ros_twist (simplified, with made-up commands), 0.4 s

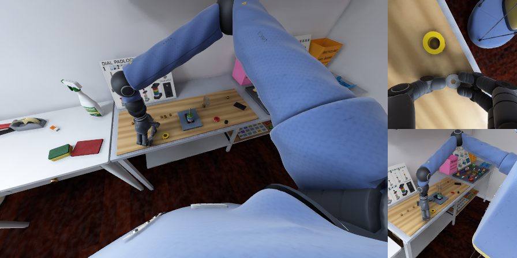R 583 137 11, -1 0 -100, -88 47 1, 22, tips 0 -24 159, 15 20 160, -15 21 160. Base. Camera 130 -18 637, 60 -13 -79, -21 -98 0

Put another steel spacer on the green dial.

twist: {linear: {x: 0.001, y: 0.001, z: 0.009}, angular: {x: 0.00, y: 0.00, z: 0.00}}
gripper: {position: 0.018}
thumb: {thumb_x: 0.000, thumb_y: -0.002, thumb_z: -0.004}
index: {index_x: 0.000, index_y: 0.000, index_z: -0.004}
middle: {middle_x: 0.000, middle_y: 0.000, middle_z: -0.004}
cmd_vel: {linear: {x: 0.000, y: 0.000}, angular: {z: 0.000}}
